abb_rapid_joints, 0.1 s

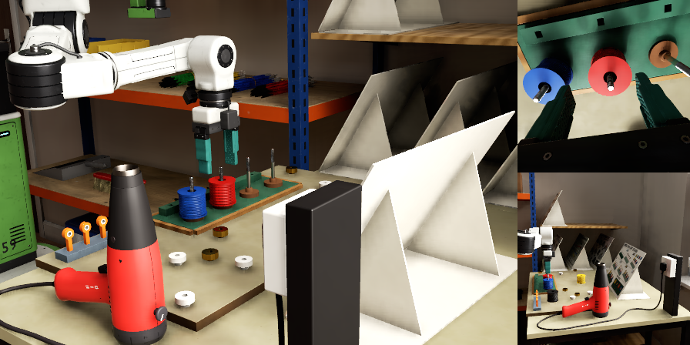R joints 48 83 -93 135 83 -93 87, 722 74 124, 0 0 -100, 1 100 0, 72. Torso joints 363. Base. Camera 1597 -908 484, -59 76 -28, 79 61 -3
MoveAbsJ [48.4,82.6,-92.9,135.3,82.7,-92.9,87.3], vmax, fine, tool0;
g_MoveTo 72.2;
Set_torso [363.1];
Set_base [0.0,0.0,0.0];

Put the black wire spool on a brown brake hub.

MoveAbsJ [53.5,85.6,-88.7,136.3,88.0,-93.9,83.0], vmax, fine, tool0;
Set_base [0.2,0.0,0.0];
